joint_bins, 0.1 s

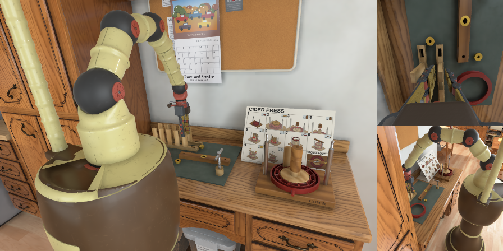R joints -17 47 31 65 0 36 98, 675 196 121, -1 0 -100, -99 -14 1, 28. Torso joints 415. Base. Camera -343 -541 699, 76 52 -39, 53 -84 -9

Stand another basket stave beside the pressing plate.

128 128 128 128 128 128 128 55 128 128 128 128
